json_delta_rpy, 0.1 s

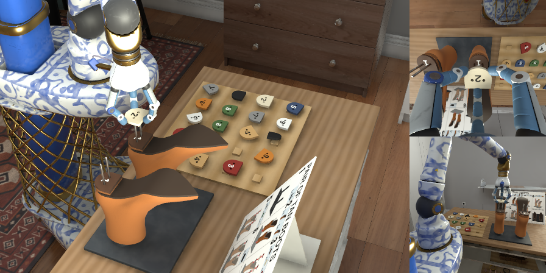R 362 -301 271, 2 -2 -100, 55 83 -1, 43, tips 0 -29 146, 26 15 146, -27 15 146. Base. Camera 882 -1193 1100, -27 70 -66, 94 35 -2

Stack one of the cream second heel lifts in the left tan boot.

{"arm": {"position": {"x": 0.1, "y": 0.2, "z": -1.3}, "grip": 0.20}}
